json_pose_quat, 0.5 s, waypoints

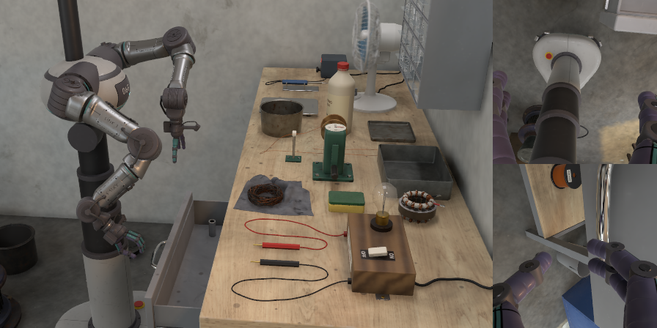R 219 -329 61, 71 -1 -71, 71 -4 71, 24, tips 0 -22 96, 8 14 97, -8 14 97. L 274 -28 214, 0 0 -100, 0 -100 0, 83, tips 0 50 96, 8 -49 97, -8 -49 97. Camera 643 -1623 968, -9 89 -44, 99 10 0
{"right": {"position": [0.219, -0.329, 0.061], "rotation": [0.267, 0.667, 0.640, 0.274], "gripper": 0.024, "thumb": [0.000, -0.022, 0.096], "index": [0.008, 0.014, 0.097], "middle": [-0.008, 0.014, 0.097]}, "left": {"position": [0.274, -0.028, 0.214], "rotation": [0.000, -1.000, 0.000, 0.000], "gripper": 0.083, "thumb": [0.000, 0.050, 0.096], "index": [0.008, -0.049, 0.097], "middle": [-0.008, -0.049, 0.097]}}

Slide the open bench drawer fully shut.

{"right": {"position": [0.265, -0.325, 0.037], "rotation": [0.274, 0.653, 0.651, 0.273], "gripper": 0.004, "thumb": [0.000, -0.010, 0.096], "index": [0.008, 0.003, 0.097], "middle": [-0.008, 0.004, 0.097]}}
